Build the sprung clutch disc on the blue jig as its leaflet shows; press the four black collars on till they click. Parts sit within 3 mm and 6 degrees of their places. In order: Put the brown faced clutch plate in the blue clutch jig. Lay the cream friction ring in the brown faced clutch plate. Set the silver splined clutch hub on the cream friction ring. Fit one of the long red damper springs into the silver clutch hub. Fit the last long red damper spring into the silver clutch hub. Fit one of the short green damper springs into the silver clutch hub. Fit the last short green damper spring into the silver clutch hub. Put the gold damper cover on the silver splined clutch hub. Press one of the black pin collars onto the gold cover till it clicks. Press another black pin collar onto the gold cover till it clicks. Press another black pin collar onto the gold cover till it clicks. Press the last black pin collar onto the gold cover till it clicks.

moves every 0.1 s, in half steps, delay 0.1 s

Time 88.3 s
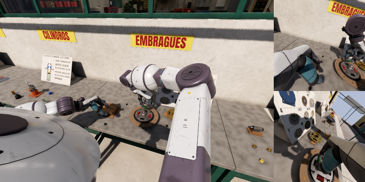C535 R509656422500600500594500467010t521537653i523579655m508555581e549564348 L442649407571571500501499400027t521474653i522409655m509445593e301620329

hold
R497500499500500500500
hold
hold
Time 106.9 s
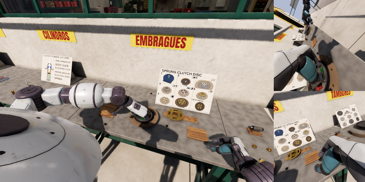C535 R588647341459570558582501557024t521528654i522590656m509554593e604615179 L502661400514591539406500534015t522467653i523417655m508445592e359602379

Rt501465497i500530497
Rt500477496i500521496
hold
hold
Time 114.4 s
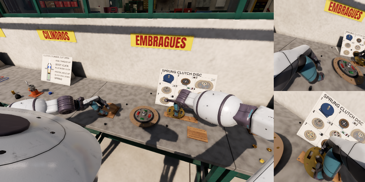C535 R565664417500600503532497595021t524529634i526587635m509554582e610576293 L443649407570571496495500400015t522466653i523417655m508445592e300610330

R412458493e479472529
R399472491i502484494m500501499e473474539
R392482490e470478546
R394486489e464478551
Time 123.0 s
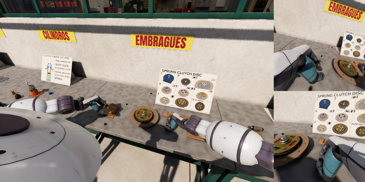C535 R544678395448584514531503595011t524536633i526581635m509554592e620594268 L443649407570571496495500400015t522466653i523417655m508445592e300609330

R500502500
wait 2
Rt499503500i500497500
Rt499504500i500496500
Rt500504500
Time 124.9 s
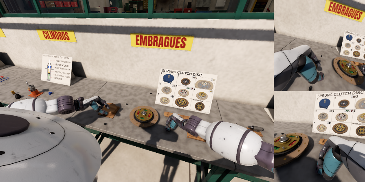C535 R544679395448584514531503595001t525541633i527572635m509554587e620595268 L443649407570571496495500400015t522467653i523417655m508445592e300609330

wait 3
R500490500
R500476500e502484495
R498454501e500474496
R498436501
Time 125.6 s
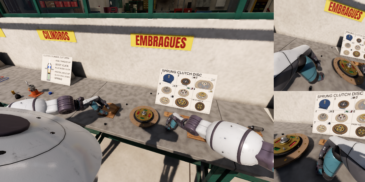C535 R545677395448584514531503595002t524541633i527572635m509554586e621594268 L443649407570571496495500400015t522467653i523417655m508445592e300609330

R501420502i500498500
R500418500t500501500m500500499
R497430499t499502501i500499501m500500507
R496462500t499504501i500496501
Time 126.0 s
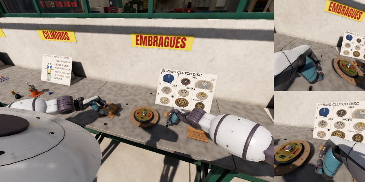C535 R545663395448584515531503595000t525543633i527570635m509554585e621589265 L442649407570571496495500400015t522467653i523417655m508445592e300609330

Rt499505501
Rt500505500i500496500
Rt500505500
R500500500t500501499i500499499
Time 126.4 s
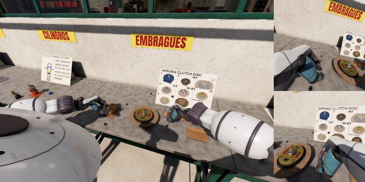C535 R544658395448584514531503595000t524548634i528567636m509554592e621587264 L442649407570571496495500400015t522467653i523417655m508445592e300609330

Rt501502498i501496498m500500498
Rt501503498i501495498m500499496
Rt501504498i501495498
Rm500500496
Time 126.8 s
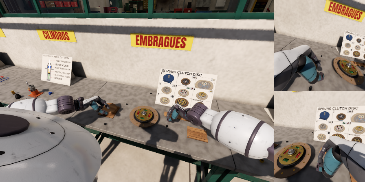C535 R544658395448584514531503595000t524549633i528565635m509554590e621587264 L443649407570571496495500400015t522467653i523417655m508445592e300609330

Rm500500496
Rm500500496
Rm500500496
R502502499t500503499i500497499
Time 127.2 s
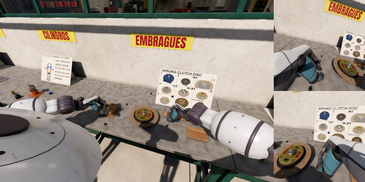C535 R544658395448584514531503595000t524549633i528565635m509554585e621587264 L443649407570571496495500400015t522467653i523417655m508445592e300609330

R508510493t500498499i499503499m500500501
R514520488t500491500i498511500m500500506
R523536479t500487502i498515500
R523550476t500489501i498513501
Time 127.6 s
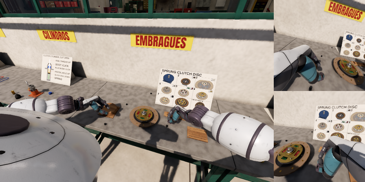C535 R546660393448584514531503595000t524544633i527571635m509553587e621588263 L442649407570571496495500400015t522467653i523417655m508445592e300609330

R516560483m500501505
R507556492
R497544499e498508513
R496530500
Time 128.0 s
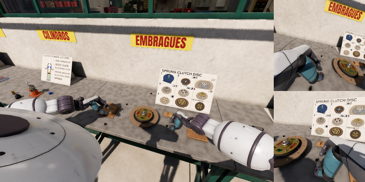C535 R549671390448584514531503595011t524536633i526581636m509554593e622593260 L443649407570571496495500400015t522467653i523417655m508445592e300609330

hold
hold
R500500500
hold
hold
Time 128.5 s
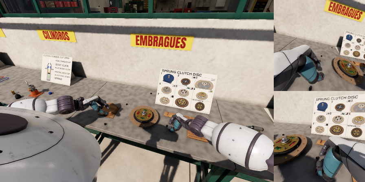C535 R548674390448584514531503595011t524536633i526581636m509554593e622593261 L443649407570571496495500400015t522467653i523417655m508445592e300609330

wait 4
R493504508
R489510517
R485516522
R487518518
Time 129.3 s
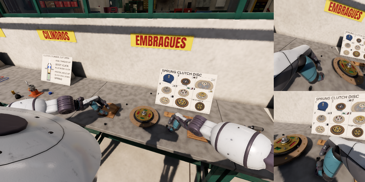C535 R547675392448584514531503595011t524536633i526581636m509554593e621593264 L443649407570571496495500400015t522467653i523417655m508445592e300609330

R490518510
R493516504
hold
hold
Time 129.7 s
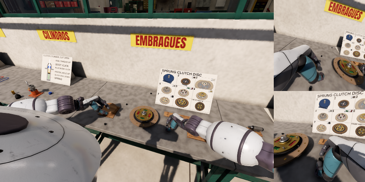C535 R545679394448584514531503595011t524536633i526581635m509554593e621595268 L443649407570571496495500400015t522467653i523417655m508445592e300609330

hold
R500502500t500504500i500496500
Rt500506500i501495500
Ri501495500
Ri501495500
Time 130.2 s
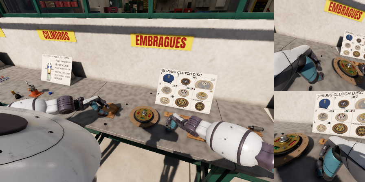C535 R545679394448584514531503595007t524539633i526578635m509554593e621595268 L443649407570571496495500400015t522467653i523417655m508445592e300609330

Ri501495500
Ri500495500
Rt500498500i500499500
Rt500500499i500498498m500500498
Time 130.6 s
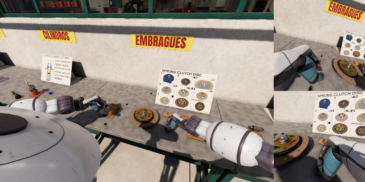C535 R545679394448584514531503595002t524542633i527573636m509554593e621595268 L443649407570571496495500400015t522467653i523417655m508445592e300609330

Rt500502498m500499496
hold
Rt500504499i500497499m500500496
Rt500502500i500498500m500500496
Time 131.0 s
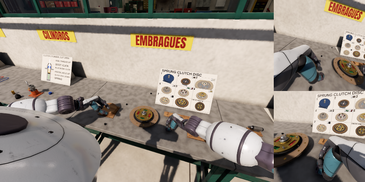C535 R545679394448584514531503595001t524541632i527572635m509554590e620595268 L443649407570571496495500400015t522467653i523417655m508445592e300609330

Rm500500496
Rm500500497
hold
hold
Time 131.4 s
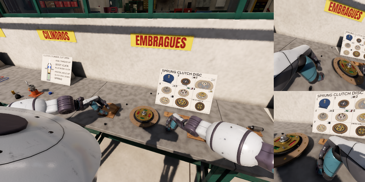C535 R545679394448584514531503595001t524542633i527572635m509554585e621595268 L443649407570571496495500400015t522467653i523417655m508445592e300609330

R500500500
R500498500
R500496500
R500494500
R500492500
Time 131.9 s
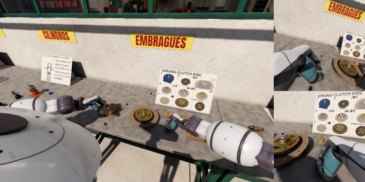C535 R545678394448584514531503595001t524541633i527572635m509554585e621595268 L443649407570571496495500400015t522467653i523417655m508445592e300609330

R500490500
R500488500i500498499m500500501
R500490500
hold
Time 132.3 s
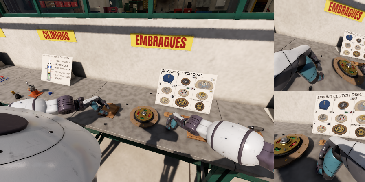C535 R545676394448584514531503595001t524542633i527572635m509554585e621594267 L443649407570571496495500400015t522467653i523417655m508445592e300609330

hold
hold
R500504500
R500510500
R500512500
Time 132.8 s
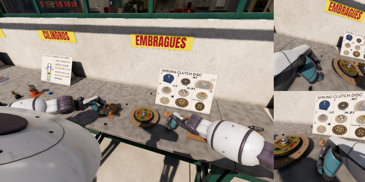C535 R545677394448584514531503595001t524542633i527572635m509554586e621594267 L443649407570571496495500400015t522467653i523417655m508445592e300609330

R500510500
R500508500
R500506500
R500506500
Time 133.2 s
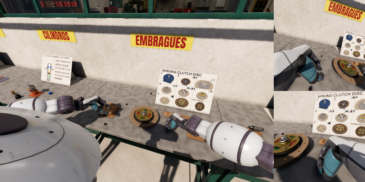C535 R545678395448584514531503595001t524542633i527572635m509554586e621595267 L443649407570571496495500400015t522467653i523417655m508445592e300609330

hold
Rt500502500i501497499m500500499
Rt500503500m500501498
Rt500503499i501496499m500501497
R500504500t500504499m500500497
R500502500i500496498m500500496
R500500500
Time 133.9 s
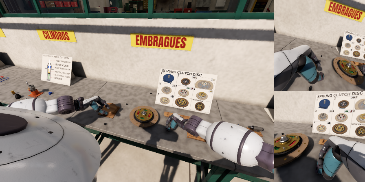C535 R545678395448584514531503595001t525542633i527572635m509555583e621595268 L443649407570571496495500400015t522467653i523417655m508445592e300609330

R500496500m500501497e499492503
R500490500t500503499
R500480500t500502499i500498499m500500501
R500466500m500499503
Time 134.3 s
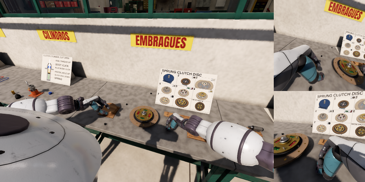C535 R545678395448584514531503595001t524542633i527572635m509556579e621594268 L443649407570571496495500400015t522467653i523417655m508445592e300609330

R500450500m500499504
R498434501m500500504
R498422501e502470487
R494416501e499468489
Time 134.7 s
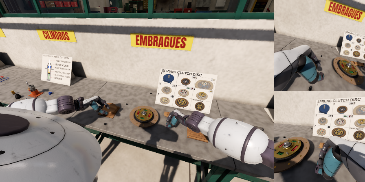C535 R545668395448584514531503595001t524542633i527572636m509555583e621592265 L443649407570571496495500400015t522467653i523417655m508445592e300609330

R485414501e499468494
R464422506e495472512
R440434512e489470535
R415454516e485474556
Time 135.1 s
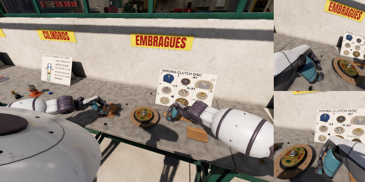C535 R542652395448584515531502595001t524542633i527572636m509555584e621585264 L443649407570571496495500400015t522466653i523417655m508445592e300609330

R397472519e480476572
R392496519e473486585
R400510517i500497499e475494580
R423526514t500503499m500500499e477504567
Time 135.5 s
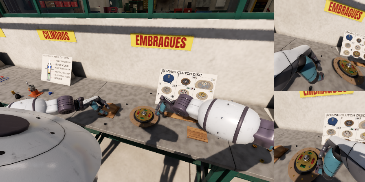C535 R523645398448585514531503595001t524542633i527572636m509555584e617581278 L442649407570571496495500400015t522466653i523417655m508445592e300609330

R450536509i501496498m500500498
R474546503t500502499i500498498
R491546500m500499500
R500544500i500498499m500500502
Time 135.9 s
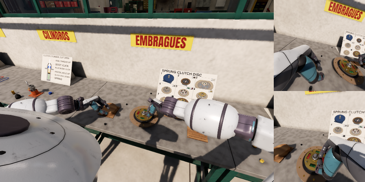C535 R511652400449585514531503595001t524542633i527572636m509555583e613583289 L442649407570571496495500400015t522467653i523417655m508445592e300609330

R502540499
R500528500e498510505
R500512500
hold
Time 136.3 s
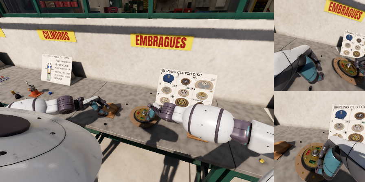C535 R511660400448584514531503595001t524542633i527572636m509555584e613587290 L443649407570571496495500400015t522467653i523417655m508445592e300609330

hold
hold
hold
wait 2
R500506500
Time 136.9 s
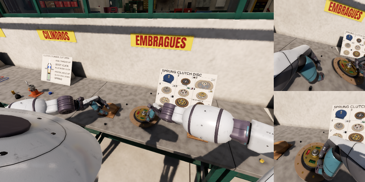C535 R511660400448584514531503595001t524542633i527572636m509555585e613587290 L443649407570571496495500400015t522467653i523417655m508445592e300609330

R500514500
R500518500
R501516502
R500514500
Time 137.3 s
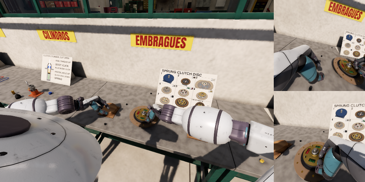C535 R511663400448585514531503595001t524542633i527572636m509555585e613588290 L443649407570571496495500400015t522467653i523417655m508445592e300609330

R500512500
R500512500
R500514500
R500516500
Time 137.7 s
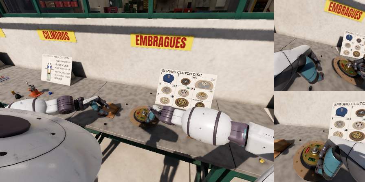C535 R511665400448584514531503595001t524542633i527572635m509555585e613590290 L443649407570571496495500400015t522467653i523417655m508445592e300609330

R500518500
Rt500503500i501497499
Rm500500498
Ri501496499m500500497
R500512500t499504499m500500496
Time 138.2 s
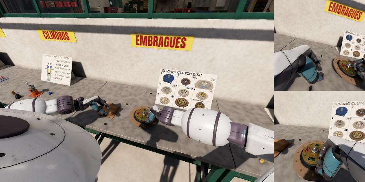C535 R511666400448584514531503595001t525542632i527572635m509555584e613591291 L442649407570571496495500400015t522467653i523417655m508445592e300609330

hold
R500510500m500501497
R500506500
R500502500
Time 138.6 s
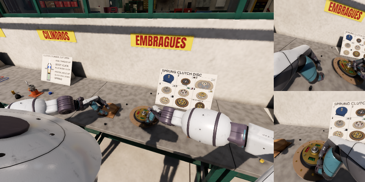C535 R511666400448584514531503595001t525542632i528572635m509555580e613591291 L442649407570571496495500400015t522467653i523417655m508445592e300609330

R500498500
R500496500
R500494500
R500494500t500503499i500497498m500500501e498490501
